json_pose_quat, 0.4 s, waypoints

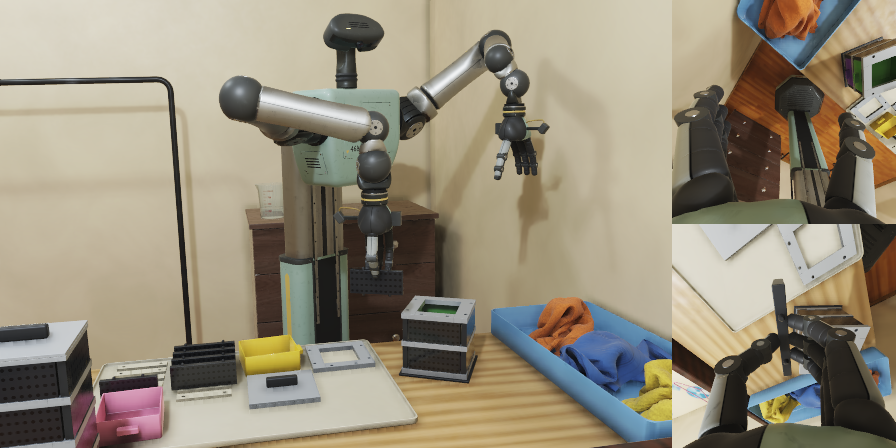R 449 -314 268, -2 3 -100, -51 86 4, 6, tips 0 -12 144, 23 11 146, 0 12 146, -23 12 146. L 483 203 445, 0 0 -100, 0 -100 0, 126, tips 0 76 145, 23 -74 147, 0 -74 147, -23 -74 147. Base. Camera 1373 -1314 607, -71 68 -17, 69 72 -3
{"right": {"position": [0.449, -0.314, 0.268], "rotation": [0.005, 0.265, -0.964, -0.018], "gripper": 0.006, "thumb": [0.000, -0.012, 0.144], "index": [0.023, 0.011, 0.146], "middle": [0.000, 0.012, 0.146], "ring": [-0.023, 0.012, 0.146]}, "left": {"position": [0.483, 0.203, 0.445], "rotation": [0.001, -1.000, 0.000, 0.001], "gripper": 0.126, "thumb": [0.000, 0.076, 0.145], "index": [0.023, -0.074, 0.147], "middle": [0.000, -0.074, 0.147], "ring": [-0.023, -0.074, 0.147]}, "base": [0.000, 0.000, 0.000]}

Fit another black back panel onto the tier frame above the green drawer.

{"right": {"position": [0.509, -0.236, 0.255], "rotation": [0.003, 0.263, -0.965, -0.021], "gripper": 0.000, "thumb": [0.000, 0.005, 0.135], "index": [0.023, 0.001, 0.142], "middle": [0.000, 0.001, 0.142], "ring": [-0.023, 0.002, 0.142]}, "left": {"position": [0.482, 0.202, 0.445], "rotation": [0.000, -1.000, 0.000, 0.000]}, "base": [-0.001, 0.000, 0.000]}
